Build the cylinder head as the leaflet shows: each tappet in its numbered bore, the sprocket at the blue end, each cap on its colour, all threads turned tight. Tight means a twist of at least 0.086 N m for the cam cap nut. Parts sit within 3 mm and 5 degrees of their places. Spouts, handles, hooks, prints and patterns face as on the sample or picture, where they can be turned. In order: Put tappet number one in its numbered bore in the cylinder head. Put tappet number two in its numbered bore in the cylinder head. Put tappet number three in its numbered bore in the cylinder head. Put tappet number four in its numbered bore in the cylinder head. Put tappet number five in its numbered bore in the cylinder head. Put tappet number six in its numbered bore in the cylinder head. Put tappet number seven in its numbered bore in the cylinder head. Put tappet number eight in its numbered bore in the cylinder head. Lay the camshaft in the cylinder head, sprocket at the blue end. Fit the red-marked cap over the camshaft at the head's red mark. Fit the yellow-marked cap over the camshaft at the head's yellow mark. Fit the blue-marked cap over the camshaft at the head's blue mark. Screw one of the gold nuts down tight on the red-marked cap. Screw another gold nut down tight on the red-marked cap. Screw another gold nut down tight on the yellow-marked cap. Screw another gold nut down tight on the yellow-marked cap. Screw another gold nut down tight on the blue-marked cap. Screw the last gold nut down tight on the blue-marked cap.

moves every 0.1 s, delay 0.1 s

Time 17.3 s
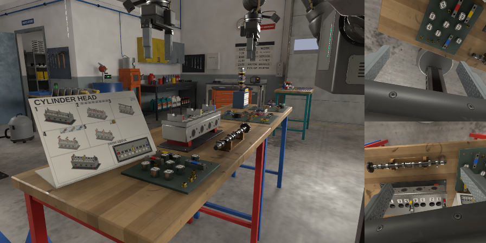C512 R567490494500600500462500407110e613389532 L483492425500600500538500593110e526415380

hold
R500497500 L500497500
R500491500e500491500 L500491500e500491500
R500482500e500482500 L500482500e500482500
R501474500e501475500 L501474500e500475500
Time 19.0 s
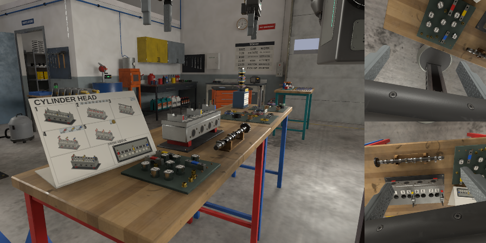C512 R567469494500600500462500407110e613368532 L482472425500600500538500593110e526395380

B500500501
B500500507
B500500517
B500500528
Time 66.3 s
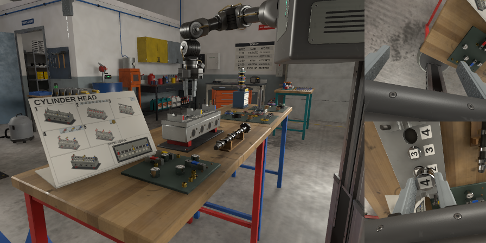C512 R509532536500600499586500450031e562440555 L434472372500600500528500596110e482395332

R504541527501501500500
R503538514
R501526505
R500513500
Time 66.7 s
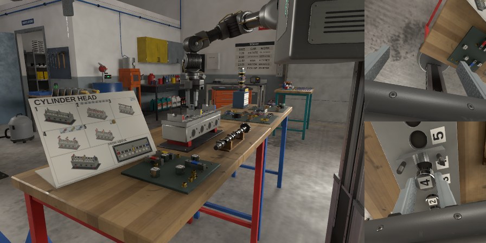C512 R511546548500600500586500449031e564447557 L434472372500600500528500596110e482395332

R500503499
hold
hold
hold
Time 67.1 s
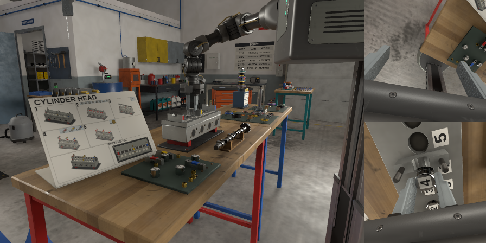C512 R511549548500600500586500449031e564449557 L434472372500600500528500596110e482395332

R500501501500501500500
R501502502
R501504502
R501505501
R501506500
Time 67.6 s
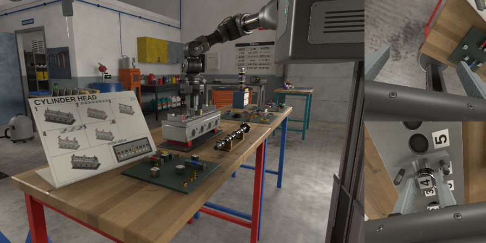C512 R511550549500600500585500448031e564450557 L434472372500600500528500596110e482395332

R500506499
R500506499
R500506500
R500506500
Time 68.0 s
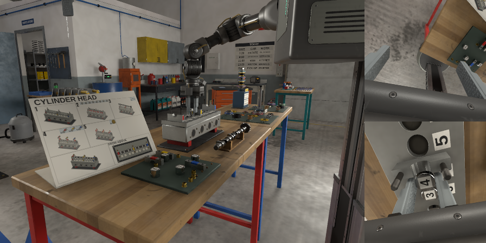C512 R511552549500600500585500448031e563451556 L434472372500600500528500596110e482395332

R500507500
R500507500
R500506500
R500504500
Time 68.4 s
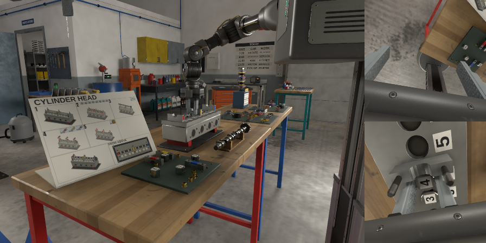C512 R511555549500600500585500448031e563453556 L434472372500600500528500596110e482395332

hold
hold
R500500500
hold
R500500500500500500511
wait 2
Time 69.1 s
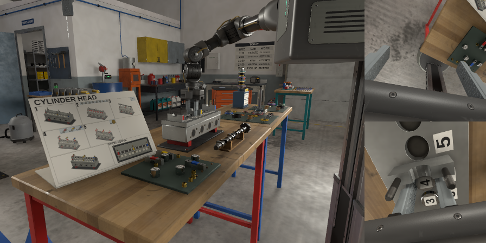C512 R511556549500600500585500448031e562453556 L434472372500600500528500596110e482395332

hold
R500499500
R500490499
R500480497
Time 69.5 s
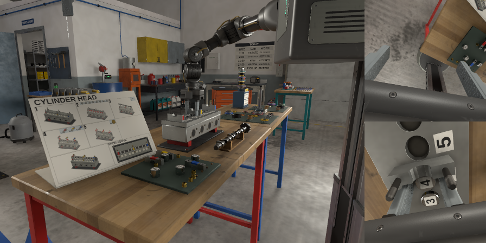C512 R511556549500600500585500448042e562453556 L434472372500600500528500596110e482395332

R500474491
R501476483
R501479468e496488498 Le500500501
R500483455500501500500e490491496
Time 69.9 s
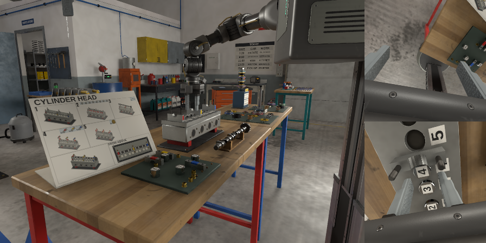C512 R511548546499600500585501448042e564449557 L434472372500600500528500596110e482395332

R500489445e481492492
R500495441e476499490
R500500440e470502486
R500503439499501499500e466504484
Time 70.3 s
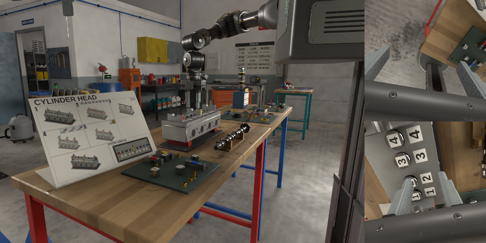C512 R511543527499600501585501447042e558446554 L434471372500600500528500596110e482395332

R501506440
R500507440
R501511440
R500512441
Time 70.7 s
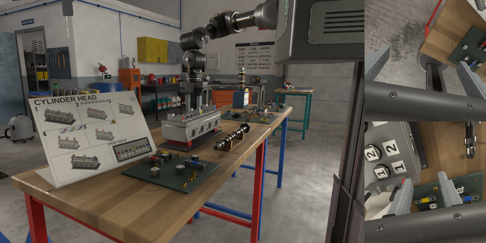C512 R511545504500600500584500446042e544449547 L434472372500600500528500596110e482395332

R500516442e458514465
R500521444
R501529448500501500500
R501535454
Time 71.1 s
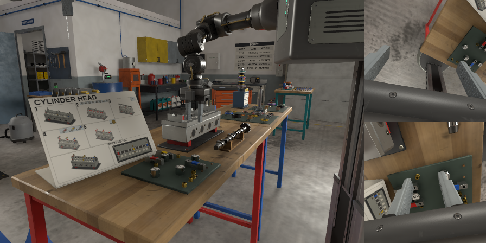C512 R511551482500600500584500446042e527455533 L434472372500600500528500596110e482395332

R501542463
R500544473
R500540485e496531484
R500532492e499523489
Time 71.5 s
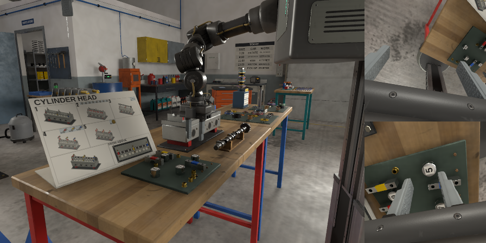C512 R511566467500600500584500446042e519469520 L434472372500600500528500596110e482395332

R500519498
hold
hold
hold
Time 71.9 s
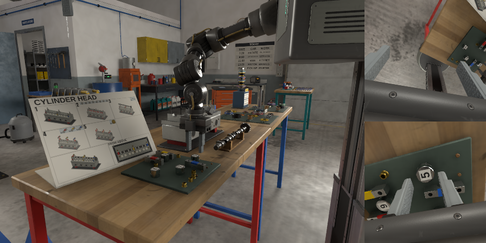C512 R511575465500600500584500446042e519475517 L434472372500600500528500596110e482395332

R501506500500501500500
R501512500
R501514501500501500500
R500511501
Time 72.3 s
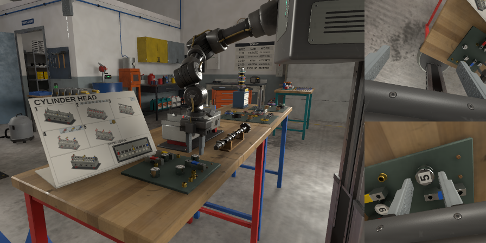C512 R511578465500600500583500445042e519477517 L434472372500600500528500596110e482395332

R500508500
R500506499
R500503499
hold
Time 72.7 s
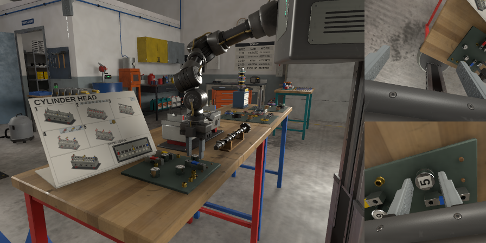C512 R511581465500600500583500445042e520479516 L434472372500600500528500596110e482395332

hold
hold
R500500500500500500460
R500500500500500500460
R500500500500500500460
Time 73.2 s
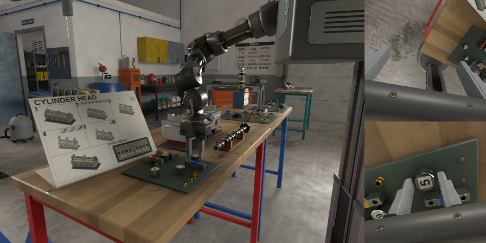C512 R511581465500600500583500445032e520480516 L434472372500600500528500596110e482395332

hold
R500494501
R500485502
R501474509
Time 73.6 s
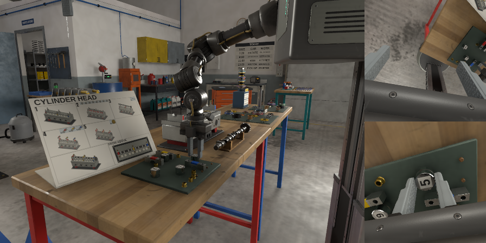C512 R511580465500600500583500445030e520479517 L434472372500600500528500596110e482395332

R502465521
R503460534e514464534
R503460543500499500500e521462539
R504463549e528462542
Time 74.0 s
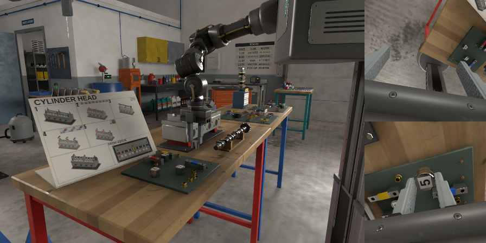C512 R512567474500600500583500445030e522470524 L434472372500600500528500596110e482395332

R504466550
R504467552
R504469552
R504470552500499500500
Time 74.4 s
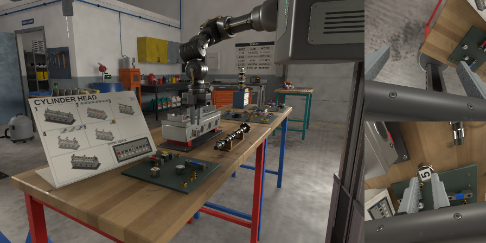C512 R513554493500600500584500445013e535457540 L434472372500600500528500596110e482395332

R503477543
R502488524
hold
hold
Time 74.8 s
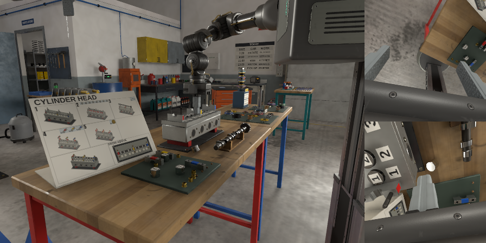C512 R515546507499600499584500446000e548450550 L434471372500600500528500596110e482395332

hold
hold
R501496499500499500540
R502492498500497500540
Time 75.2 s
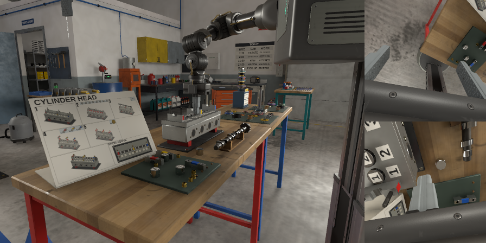C512 R514546506500600500584500446000e548450549 L434472372500600500528500596110e482395332

R502491495500496500540
R502495491500495500534
R504500482500493500500
R505505476500490500500
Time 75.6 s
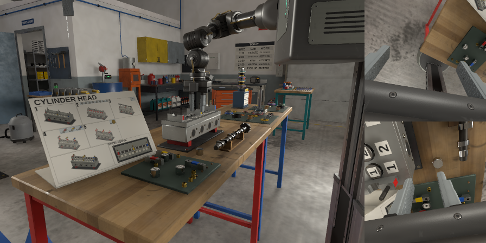C512 R515544504499600500587500451044e547448549 L434472372500600500528500596110e482395332

R506515474500487500500
R505525477500486500500
R505540483500483500500
R503551489500480500500e488534488
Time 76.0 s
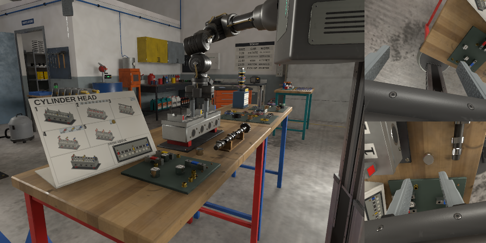C512 R517550495500600500594500466044e541453545 L434472372500600500528500596110e482395332

R502557496500478500500
R500555499500478500500
R500546500500482500500
R500533500500487500500
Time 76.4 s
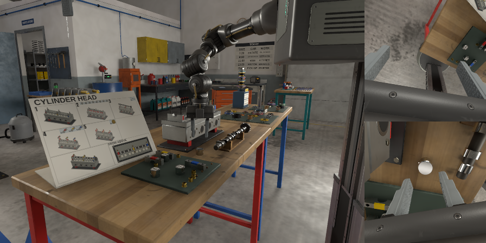C512 R518571493501600500600499494044e537466541 L434472372500600500528500596110e482395332

R500518500
R500507500
hold
hold
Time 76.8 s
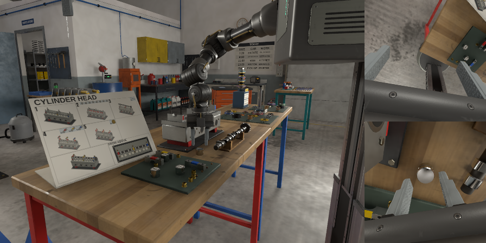C512 R518578493501600500600499502044e537473539 L434472372500600500528500596110e482395332

R501506500
R501512500
R501515500
R500513500500499501500
R500511500
